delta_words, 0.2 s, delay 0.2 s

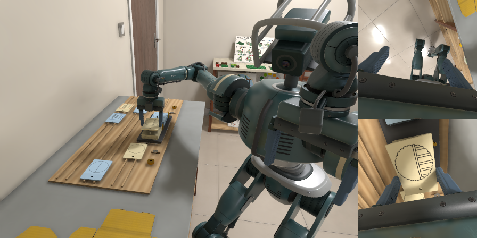R -113 477 940, 0 100 -1, 99 0 -10, 73. L 212 252 314, 0 100 0, -61 0 79, 110. Base. Camera 560, 1 43 90, 100 -2 0

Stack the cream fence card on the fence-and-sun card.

R down 22 away 1 cw 1 close 10 B500500500
